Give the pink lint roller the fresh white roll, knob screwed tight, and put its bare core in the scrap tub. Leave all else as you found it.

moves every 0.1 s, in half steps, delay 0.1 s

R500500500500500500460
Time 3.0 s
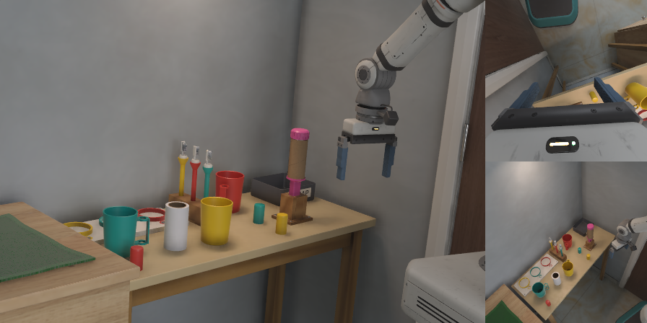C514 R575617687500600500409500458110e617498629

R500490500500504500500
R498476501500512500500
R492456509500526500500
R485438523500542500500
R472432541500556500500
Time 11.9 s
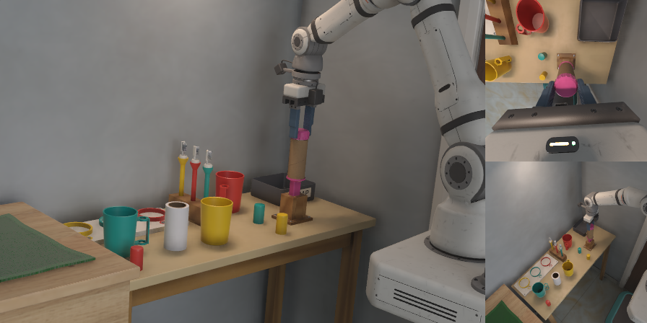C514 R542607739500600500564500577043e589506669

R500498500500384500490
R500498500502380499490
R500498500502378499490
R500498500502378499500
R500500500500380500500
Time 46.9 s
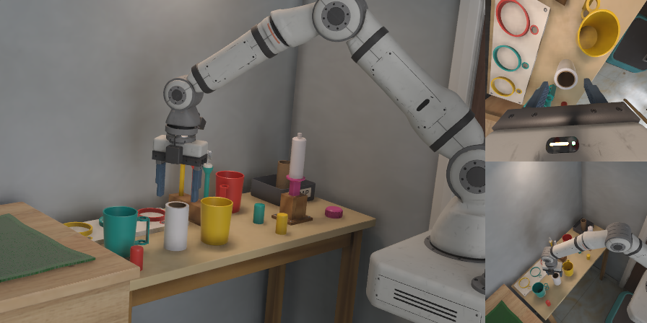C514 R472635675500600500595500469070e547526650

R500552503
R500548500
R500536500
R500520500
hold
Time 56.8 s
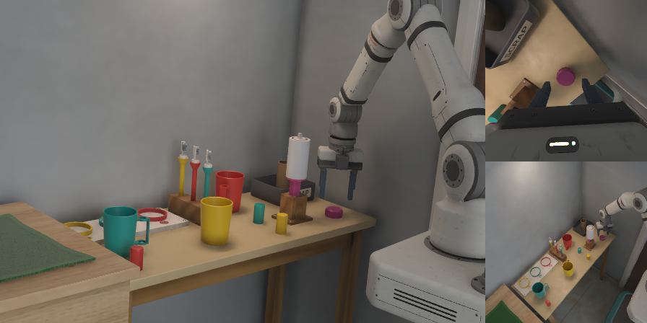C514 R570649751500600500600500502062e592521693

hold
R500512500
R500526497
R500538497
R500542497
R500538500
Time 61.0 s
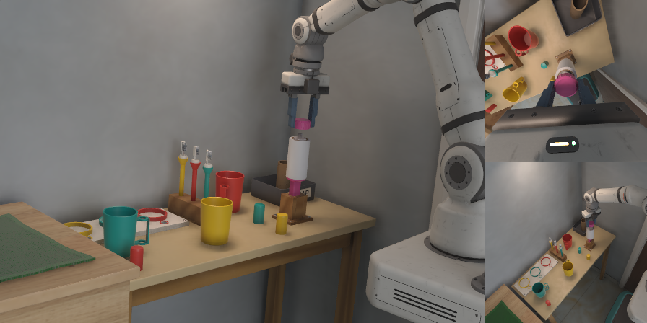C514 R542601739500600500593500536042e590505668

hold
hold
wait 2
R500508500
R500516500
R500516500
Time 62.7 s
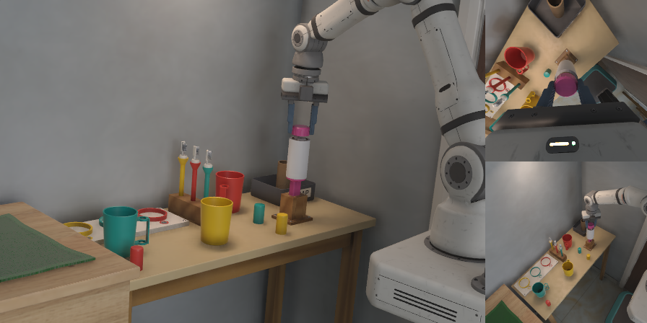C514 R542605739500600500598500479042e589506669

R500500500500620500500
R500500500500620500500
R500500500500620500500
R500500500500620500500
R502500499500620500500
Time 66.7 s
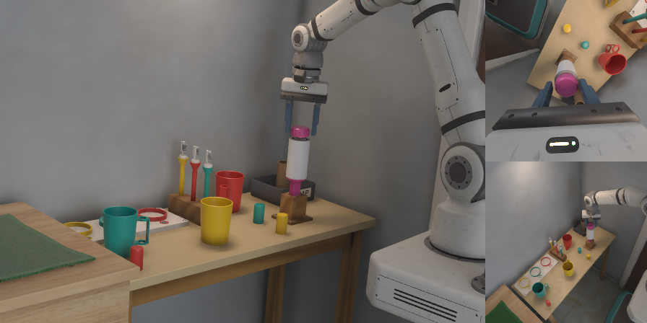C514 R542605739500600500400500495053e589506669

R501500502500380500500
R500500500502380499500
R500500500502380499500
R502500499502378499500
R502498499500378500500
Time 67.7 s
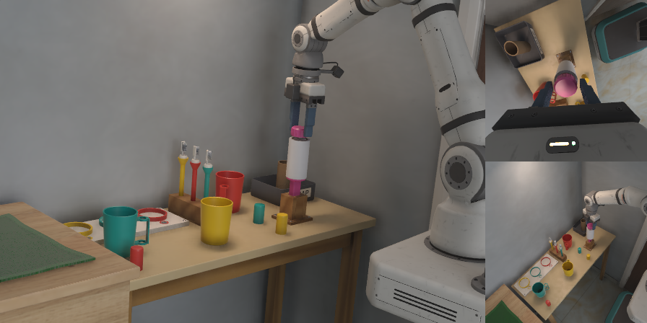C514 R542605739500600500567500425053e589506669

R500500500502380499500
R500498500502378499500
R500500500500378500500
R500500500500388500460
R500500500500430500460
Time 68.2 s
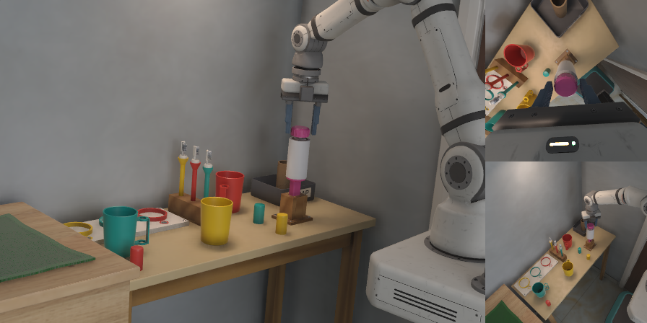C514 R542606739500600500599500517053e589506669

R502498499500476500460
R502500499500496500460
R500500500500508500490
R500500500500550500490
R500500500500596500490
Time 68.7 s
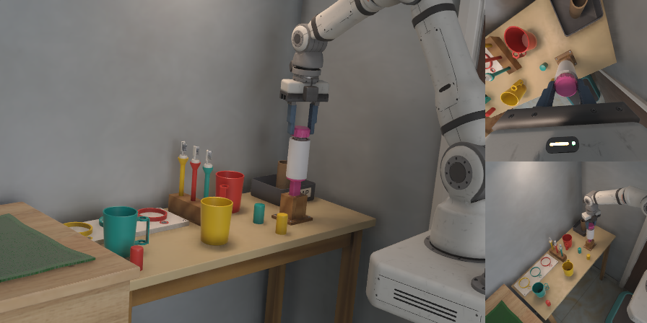C514 R542605739500600500598500522043e589506669

R500500500500616500500
R500500500498620501500
R500500500498620501500
R500500500500620500500
R500500500500620500500
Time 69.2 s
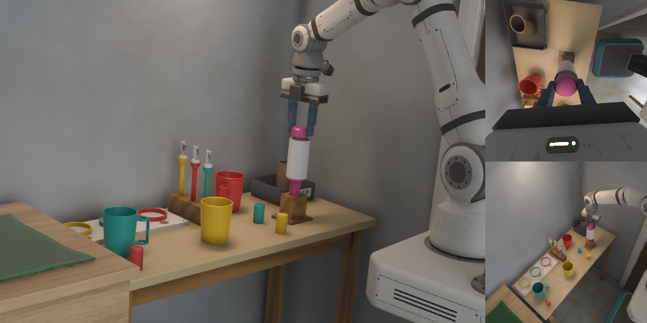C514 R542606739500600500572500430043e589506669

R502500499500622500500
R502500499501622502500
R500500500501620502500
R500500500500620500500
R498500501498620501500
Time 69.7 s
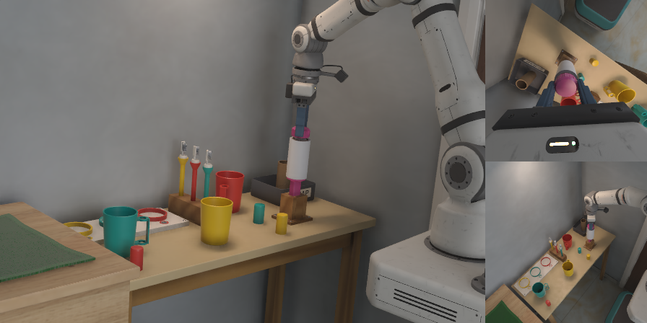C514 R542606739500600500468500405043e589506669

R500500500500620500500
R500500500500620500500
R500500500501622502500
R500500500500622500500
R502500499498620501500
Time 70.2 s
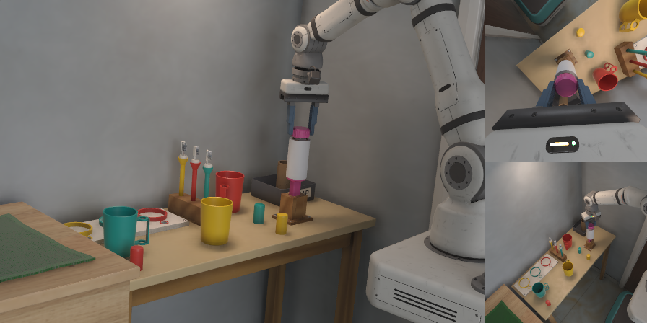C514 R542606739500600500401500488043e589506669

R500500500498620501500
R502500499500620500500
R500500500500620500500
R500500500500622500500
R500500500498622501500
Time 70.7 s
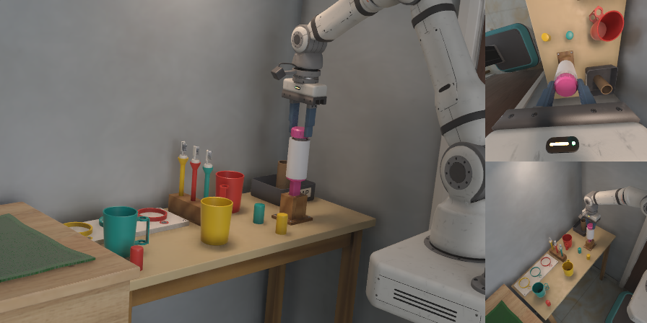C514 R542606739500600500446500584043e589506669

R500500500500620500500
R502500499500620500500
R502500499501620502500
R500500500500612500500
R500500500500572500500
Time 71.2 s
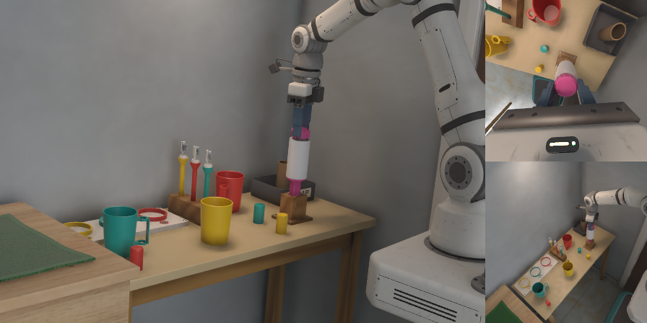C514 R542606739500600500552500585043e589506669

hold
hold
hold
R500500500500500500511
R500500500500492500500
R500500500500450500500
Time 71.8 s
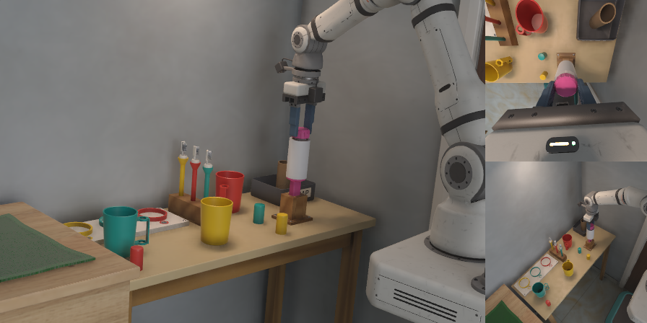C514 R542606739500600500568500573043e589506669

R500498500500406500500
R500498500500384500500
R500500500500380500500
R500500500500380500500
R500500500500380500500
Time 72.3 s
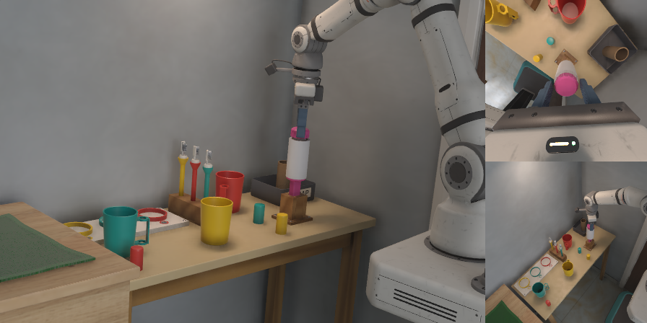C514 R542606739500600500495500600054e589506669

R500500500500378500500
R502500499502378499500
R500500500503380500500
R500498500500380500500
R500498500500380500500
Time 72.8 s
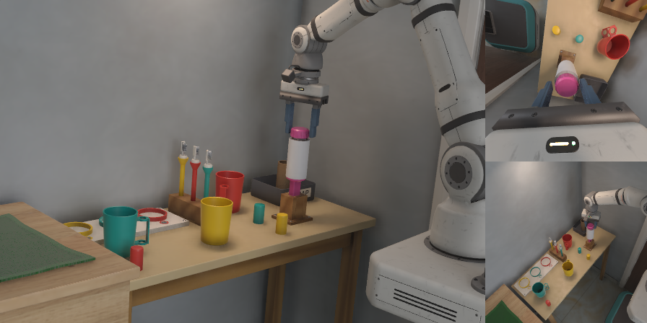C514 R542606739500600501404500528054e589506669

R500500500500380500500
R502500499502380499500
R500500500502380499500
R500500500500380500500
R500500500500378500500
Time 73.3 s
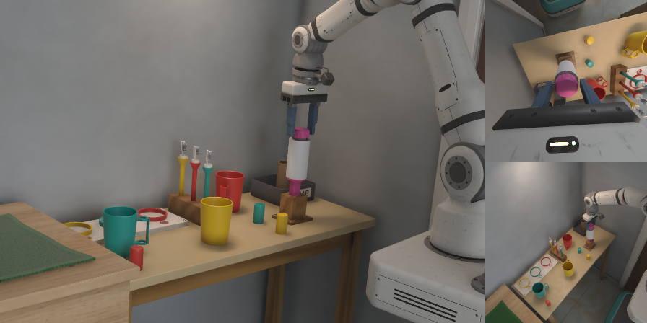C514 R542606739500600500433500426054e589506669

R501498502502378499500
R500498500502380499500
R500500500502380499500
R500500500500380500500
R502500499500380500500
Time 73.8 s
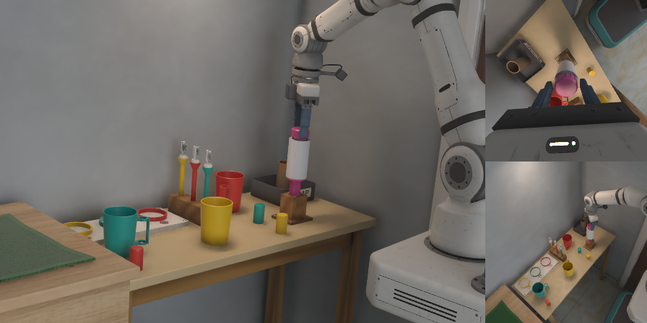C514 R542606739500600500528500404054e589506669

R502500499502380499500
R500500500502380499500
R500500500500380500500
R500500500500378500500
R500498500500388500460
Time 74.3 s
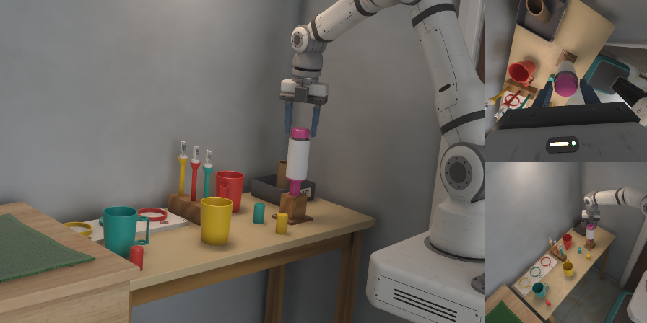C514 R542606739500600500599500483054e589506669

R500498500500430500460
R500500500500474500460
R500500500500496500460
R500500500500508500460
R500500500500550500490
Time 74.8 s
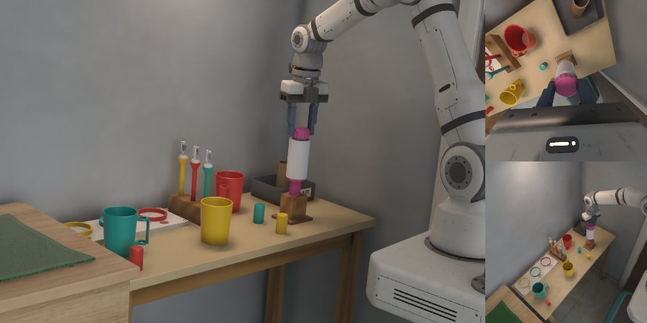C514 R542606739500600500593500536043e589506669

R502500499500596500490
R502500499500616500490
R500500500500620500500
R500500500500620500500
R500500500500620500500
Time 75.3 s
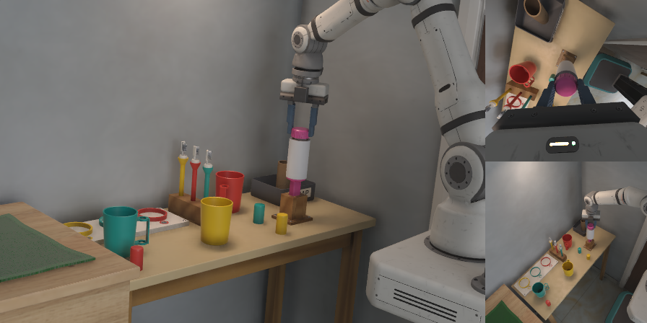C514 R542606739500600500591500458043e589506669

R500500500500622500500
R500500500500622500500
R500500500500620500500
R500500500500620500500
R500500500501620502500
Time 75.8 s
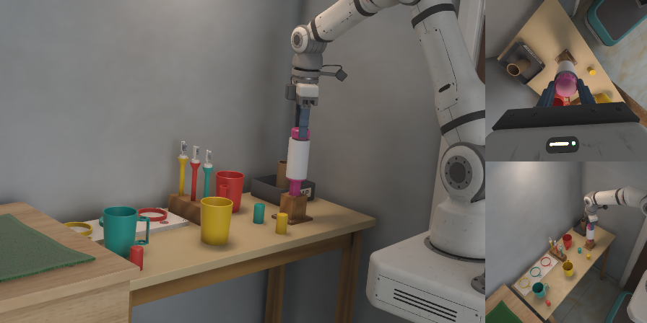C514 R542606739500600500501500400043e589506669

R500500500501620502500
R500500500500620500500
R500500500498622501500
R500500500500622500500
R502500499500620500500
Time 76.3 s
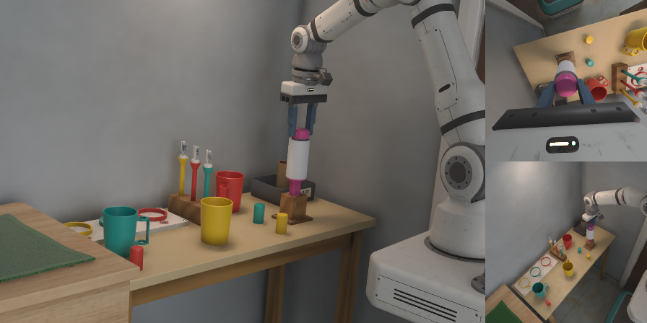C514 R542606739500600500410500456043e589506669

R502500499500620500500
R502500499498620501500
R500500500498620501500
R500500500500622500500
R500500500500622500500
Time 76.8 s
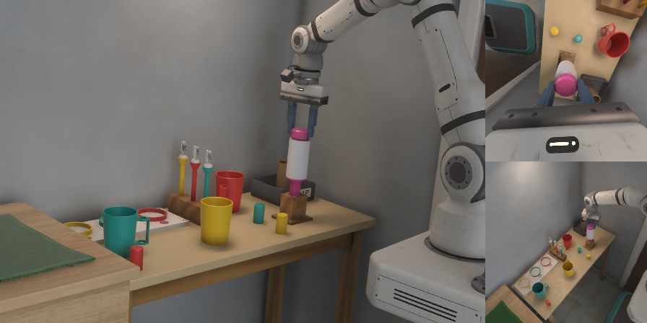C514 R542607739500600500421500561043e589506669

R500500500500620500500
R500500500500620500500
R500500500500620500500
R502500499500620500500
R502500499501612502500
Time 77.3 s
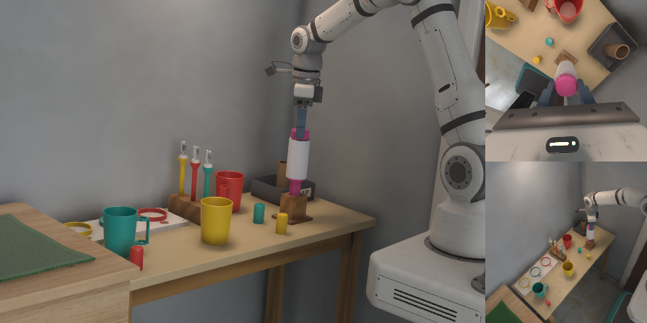C514 R542607739500600500532500595043e589507669

R502500499501572502500
R500500500500526500500
hold
R500500500500500500500
R500500500500500500511
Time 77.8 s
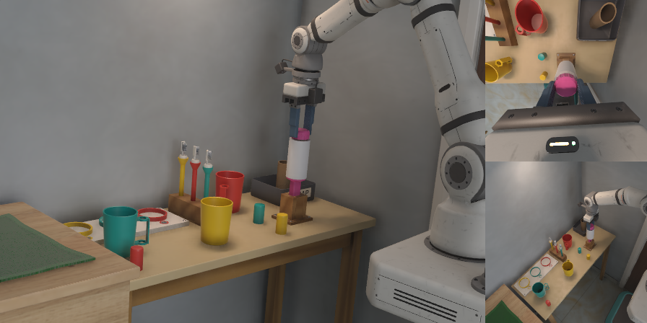C514 R542607739500600500569500573043e589506669

hold
R500500500500490500500
R500500500500450500500
R500498500500408500500
R500500500500386500500
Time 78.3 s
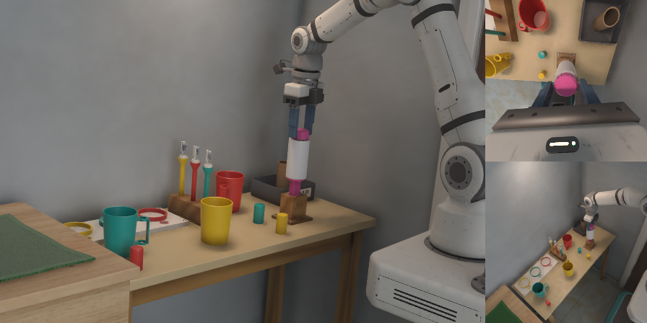C514 R542607739500600500557500582054e589506669

R502500499500382500500
R502500499500382500500
R500498500500382500500
R500500500502380499500
R500500500502380499500
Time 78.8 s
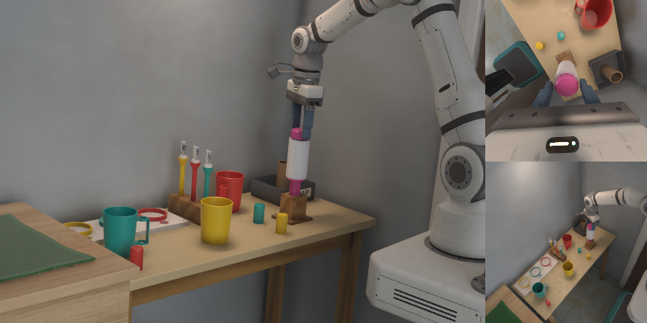C514 R542607739500600500444500583054e589506669

R500500500500382500500
R500498500500390500460
R500500500500430500460
R500500500500476500460
hold
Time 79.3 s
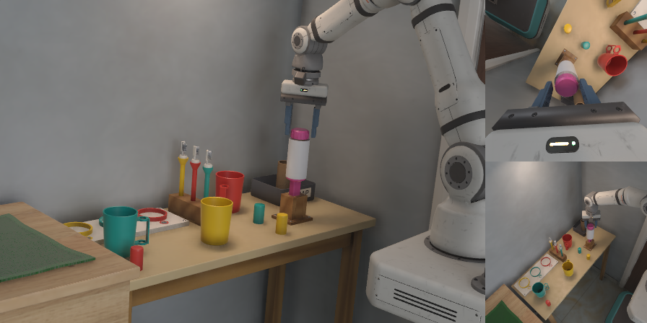C514 R542607739500600500401500513054e589506669

R500500500500506500500
R502498499500540500500
R502500499500578500500
R500500500500596500460
R500500500498600501490
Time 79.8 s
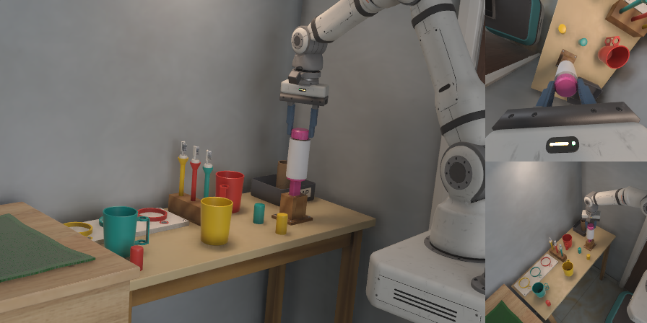C514 R542607739500600500412500548043e589506669

R500500500498600501490
R500500500500596500490
R500500500500582500500
R500500500500566500500
R500500500500558500500
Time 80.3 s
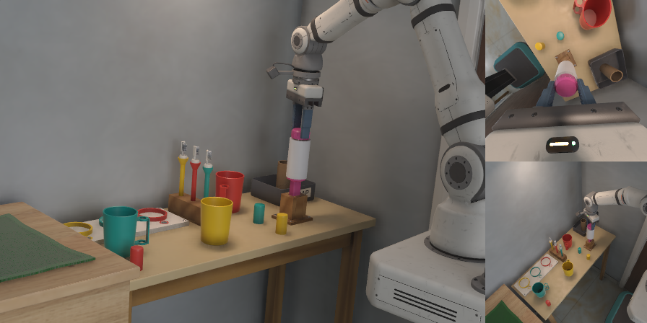C514 R542607739500600500478500597043e589507669

R502500499500556500500
R502500499501556502500
R502500499501552502500
R502500499500534500500
hold
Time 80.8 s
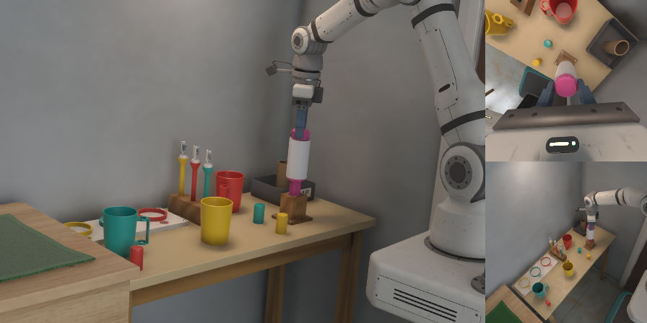C514 R542607739500600500525500597044e589506669

hold
R500500497500502500514
hold
hold
hold
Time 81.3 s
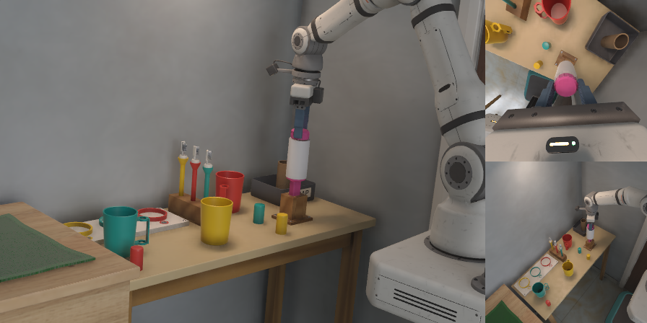C514 R542607739500600500528500596050e589506669

R501496502500500500540
R500484500500500500540
R502470499500500500540
R503448495500500500535
R508432488
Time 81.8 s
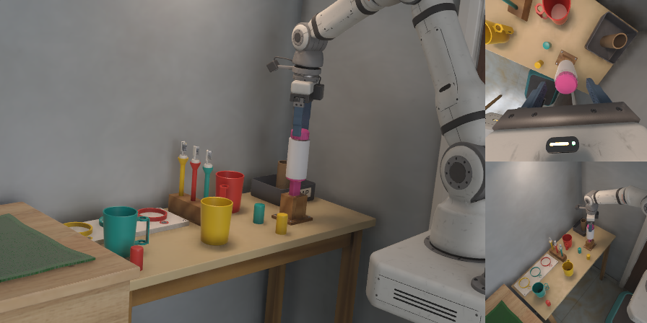C514 R542604739500600500529500596084e590506668

R523430465
R540438441
R548454432
R546468436
R533480452
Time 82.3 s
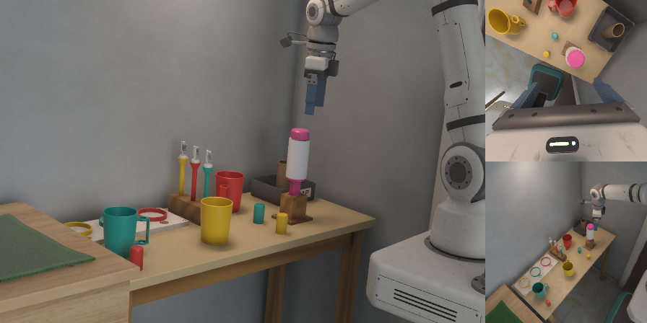C514 R550587728500600500529500596110e599498655

R522488467
R510494484
hold
hold
R500500500
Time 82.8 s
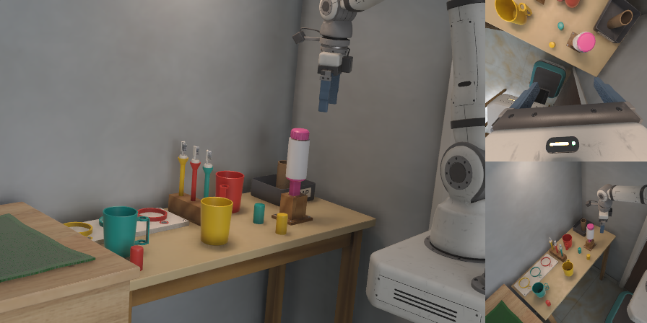C514 R555584720500600500529500596110e604495647

hold
hold
hold
hold
hold
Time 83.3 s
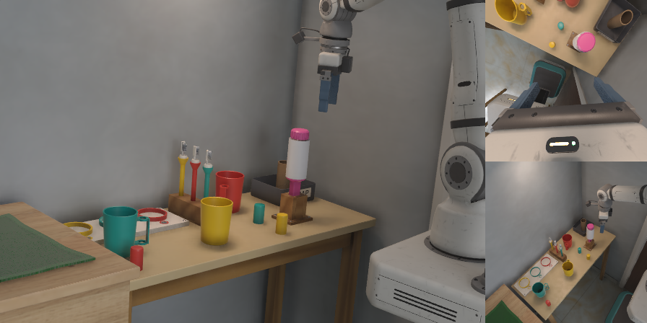C514 R555584720500600500529500596110e604495647

hold
hold
hold
hold
hold
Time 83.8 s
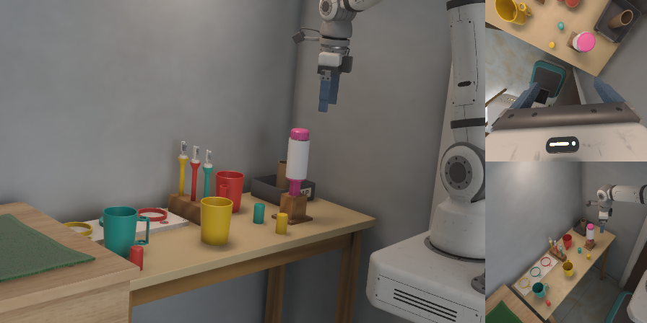C514 R555584720500600500529500596110e604495647

done
